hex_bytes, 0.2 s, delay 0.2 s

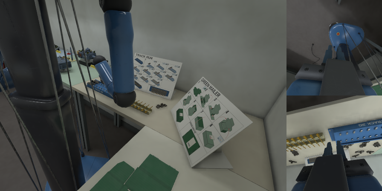R -175 452 875, 24 90 36, -83 0 56, 18. L -530 459 753, 0 100 0, 100 0 -8, 17. Base. Camera 547, 5 49 87, 100 -9 0

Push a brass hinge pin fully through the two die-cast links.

88A71289980179A800CE6800800800800800800D16800800800
